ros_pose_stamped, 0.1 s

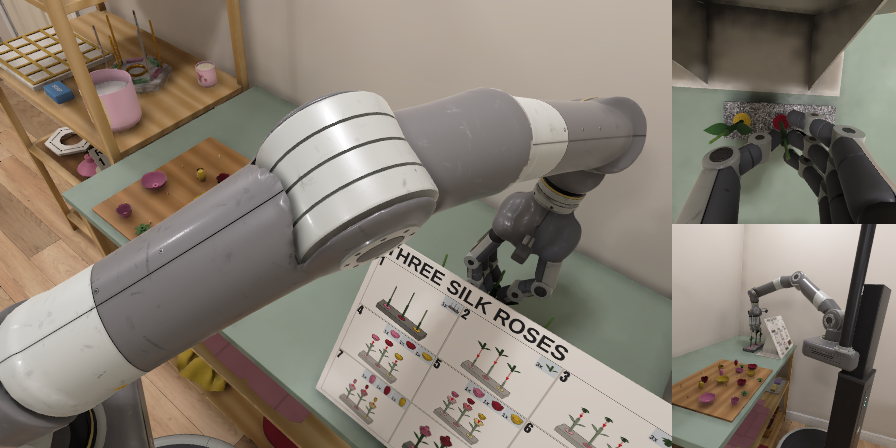R 699 -3 157, -20 -3 -98, -44 90 6, 7, tips 0 -16 175, 30 12 178, 0 14 178, -30 11 178. Camera 268 -271 764, 31 60 -74, 91 -42 3
pose: {position: {x: 0.6991, y: -0.0027, z: 0.1572}, orientation: {x: 0.228, y: -0.968, z: -0.007, w: 0.101}}
gripper: {position: 0.0068}
thumb: {thumb_x: 0.0000, thumb_y: -0.0157, thumb_z: 0.1754}
index: {index_x: 0.0303, index_y: 0.0120, index_z: 0.1777}
middle: {middle_x: 0.0000, middle_y: 0.0144, middle_z: 0.1783}
ring: {ring_x: -0.0303, ring_y: 0.0109, ring_z: 0.1778}

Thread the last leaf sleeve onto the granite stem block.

pose: {position: {x: 0.6994, y: -0.0024, z: 0.1574}, orientation: {x: 0.228, y: -0.969, z: -0.007, w: 0.100}}
gripper: {position: 0.0000}
thumb: {thumb_x: 0.0000, thumb_y: -0.0139, thumb_z: 0.1746}
middle: {middle_x: 0.0000, middle_y: 0.0096, middle_z: 0.1765}
ring: {ring_x: -0.0303, ring_y: 0.0112, ring_z: 0.1778}
